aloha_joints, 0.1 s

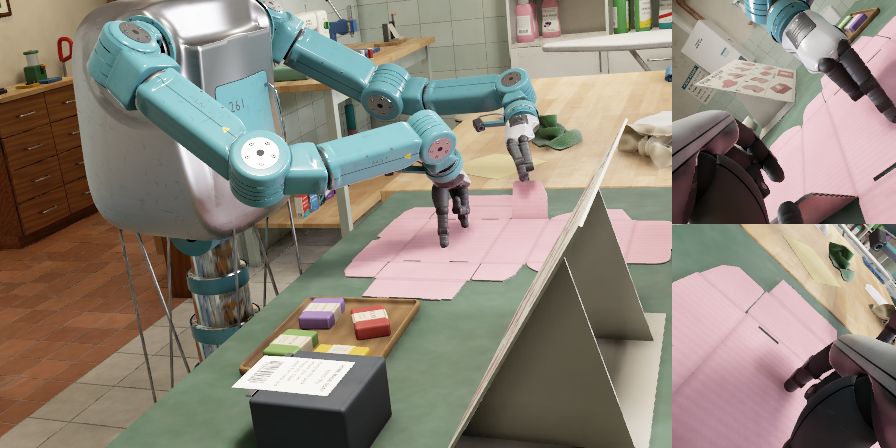R joints 55 12 -56 69 72 -67 -47, 505 1 15, 1 1 -100, 8 100 1, 63, tips 16 -7 124, 15 96 126, 6 45 63. L joints 54 16 -26 50 85 -70 -81, 608 125 61, 19 -33 -93, -17 92 -36, 12, tips 17 -29 103, 17 -67 107, 6 -44 74. Torso joints 350. Base. Camera 933 -1423 501, -40 87 -29, 92 38 -13
[0.948, 0.285, -0.458, 0.872, 1.479, -1.222, -1.416, 0.12, 0.017, -0.029, 0.103, 0.017, -0.067, 0.107, 0.006, -0.044, 0.074, 0.962, 0.215, -0.970, 1.208, 1.252, -1.162, -0.824, 0.66, 0.016, -0.007, 0.124, 0.015, 0.096, 0.126, 0.006, 0.045, 0.063, 0.350, 0.000, 0.000, 0.000]

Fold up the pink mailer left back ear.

[0.951, 0.238, -0.483, 0.907, 1.439, -1.184, -1.348, 0.10, 0.019, -0.030, 0.104, 0.017, -0.068, 0.107, 0.006, -0.044, 0.074, 0.954, 0.208, -0.978, 1.175, 1.246, -1.152, -0.843, 0.50, 0.015, 0.003, 0.125, 0.015, 0.089, 0.127, 0.006, 0.045, 0.063, 0.349, 0.000, 0.000, 0.000]
